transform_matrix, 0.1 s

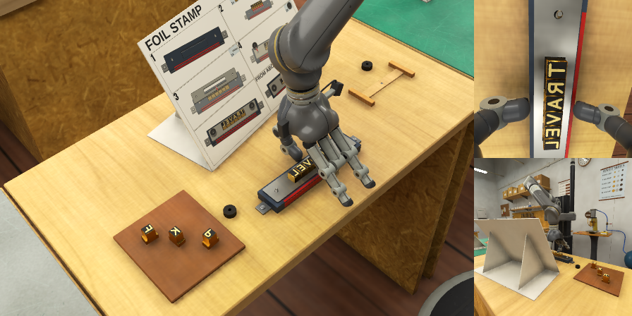R 461 371 26, -10 -3 -99, -99 -7 11, 47, tips 0 -38 158, 30 123 158, 0 33 160, -30 121 160. Camera -109 920 882, 58 -38 -72, -61 -79 -7
matrix: 0.069 -0.992 -0.104 0.461 -0.997 -0.066 -0.033 0.371 0.025 0.106 -0.994 0.026; gripper: 0.047; thumb: 0.000 -0.038 0.158; index: 0.030 0.123 0.158; middle: 0.000 0.033 0.160; ring: -0.030 0.121 0.160

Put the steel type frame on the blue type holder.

matrix: 0.069 -0.992 -0.105 0.461 -0.997 -0.066 -0.033 0.372 0.025 0.107 -0.994 0.031; gripper: 0.046; thumb: 0.000 -0.036 0.158; index: 0.030 0.125 0.156; ring: -0.030 0.126 0.156
